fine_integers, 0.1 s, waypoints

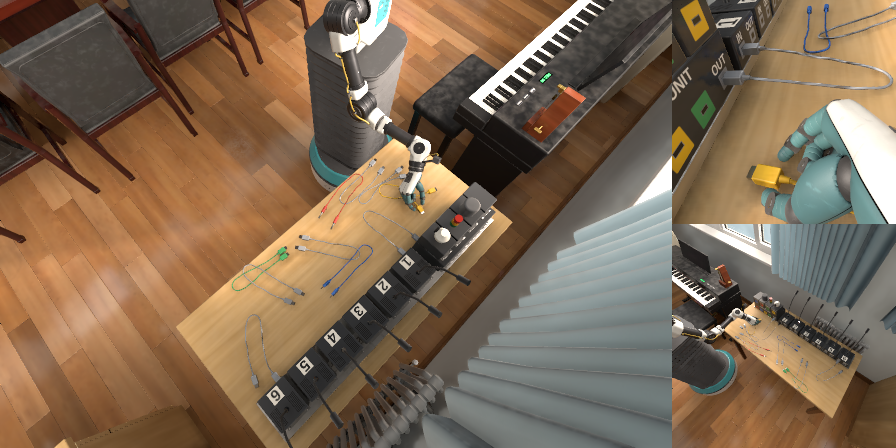R 567 -410 20, 67 -21 -71, -30 -95 0, 17, tips 15 25 124, 15 69 125, 6 43 75, -10 40 66, -22 39 60. Base. Camera 603 -1019 1199, -20 28 -94, 81 58 0
56702,-40984,1977,27691,-4258,11374,1654,1490,2458,12412,1516,6898,12529,637,4325,7474,-986,4001,6648,-2163,3929,5995,0,0,0

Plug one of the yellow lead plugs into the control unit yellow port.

56754,-41001,1243,27694,-4209,11429,1595,1568,2477,12426,1532,6895,12545,624,4318,7465,-991,4010,6593,-2127,3955,5921,11,64,1
